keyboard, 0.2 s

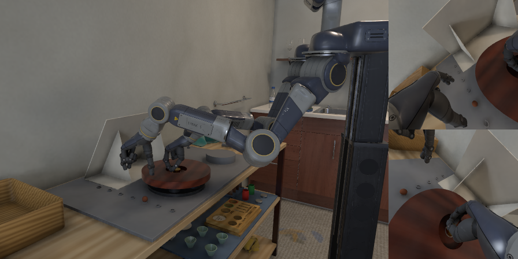R -72 374 1052, -1 100 -1, -94 0 34, 0, tips 27 50 117, 23 57 124, 6 64 125, -10 43 56, -22 42 51. L -180 319 895, 0 100 0, 85 0 -53, 92, tips 15 7 124, 24 -101 126, 6 -101 125, -10 -40 66, -22 -39 60. Base. Camera 455, 0 20 98, 100 -1 0

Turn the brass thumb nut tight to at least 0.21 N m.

R> d1 z21 thumb 0 -5 1 index 0 4 0 middle 1 4 0 L> d1 s1
